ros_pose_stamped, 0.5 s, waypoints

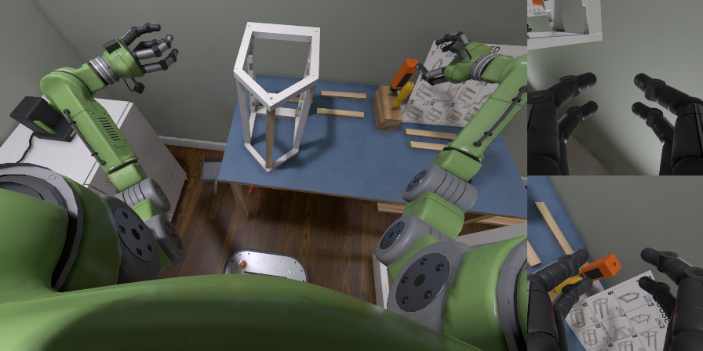R 757 -425 313, 85 26 -46, 53 -43 74, 55, tips 19 -35 147, 18 36 147, -18 36 146, -18 -36 147. L 616 337 390, 76 -65 3, 65 76 2, 40, tips 19 28 146, 18 -28 146, -18 -28 147, -18 28 146. Base. Camera 96 8 731, 43 6 -90, 13 -99 0
right_pose: {position: {x: 0.7567, y: -0.4251, z: 0.3129}, orientation: {x: 0.687, y: 0.507, z: 0.491, w: 0.173}}
right_gripper: {position: 0.0551}
right_thumb: {thumb_x: 0.0189, thumb_y: -0.0353, thumb_z: 0.1467}
right_index: {index_x: 0.0184, index_y: 0.0357, index_z: 0.1466}
right_middle: {middle_x: -0.0184, middle_y: 0.0358, middle_z: 0.1465}
right_ring: {ring_x: -0.0184, ring_y: -0.0357, ring_z: 0.1468}
left_pose: {position: {x: 0.6164, y: 0.3374, z: 0.3898}, orientation: {x: 0.248, y: 0.653, z: -0.238, w: 0.675}}
left_gripper: {position: 0.0396}
left_thumb: {thumb_x: 0.0188, thumb_y: 0.0275, thumb_z: 0.1464}
left_index: {index_x: 0.0184, index_y: -0.0281, index_z: 0.1462}
left_middle: {middle_x: -0.0184, middle_y: -0.0283, middle_z: 0.1466}
left_ring: {ring_x: -0.0184, ring_y: 0.0284, ring_z: 0.1463}
base: {forward: 0.0000, left: 0.0000, turn_left: 0.000}

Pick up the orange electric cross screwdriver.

right_pose: {position: {x: 0.7752, y: -0.4336, z: 0.2590}, orientation: {x: 0.820, y: 0.242, z: 0.512, w: 0.080}}
right_gripper: {position: 0.0555}
right_thumb: {thumb_x: 0.0189, thumb_y: -0.0355, thumb_z: 0.1467}
right_index: {index_x: 0.0184, index_y: 0.0360, index_z: 0.1466}
right_middle: {middle_x: -0.0184, middle_y: 0.0361, middle_z: 0.1465}
right_ring: {ring_x: -0.0184, ring_y: -0.0360, ring_z: 0.1469}
left_pose: {position: {x: 0.6164, y: 0.3375, z: 0.3896}, orientation: {x: 0.248, y: 0.652, z: -0.238, w: 0.675}}
left_gripper: {position: 0.0397}
left_thumb: {thumb_x: 0.0189, thumb_y: 0.0283, thumb_z: 0.1466}
left_middle: {middle_x: -0.0184, middle_y: -0.0292, middle_z: 0.1459}
left_ring: {ring_x: -0.0184, ring_y: 0.0282, ring_z: 0.1462}
base: {forward: 0.0000, left: 0.0002, turn_left: 0.000}
